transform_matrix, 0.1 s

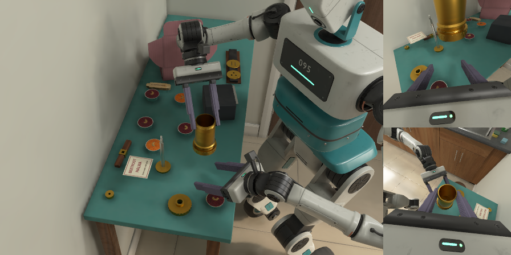R 439 -41 232, 19 69 -70, 96 -28 -1, 57. L 447 10 56, 30 -79 -53, -93 -36 0, 90. Base. Camera 859 625 1025, -34 -61 -72, -88 48 1
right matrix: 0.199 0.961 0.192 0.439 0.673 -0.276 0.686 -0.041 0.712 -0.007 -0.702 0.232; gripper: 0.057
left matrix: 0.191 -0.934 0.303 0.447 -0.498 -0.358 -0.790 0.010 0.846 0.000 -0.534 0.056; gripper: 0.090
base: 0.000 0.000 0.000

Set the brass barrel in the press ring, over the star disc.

right matrix: 0.085 0.992 0.088 0.453 0.699 -0.123 0.705 -0.042 0.710 0.001 -0.704 0.198; gripper: 0.047
left matrix: 0.180 -0.930 0.319 0.451 -0.463 -0.366 -0.807 0.002 0.868 -0.003 -0.496 0.044
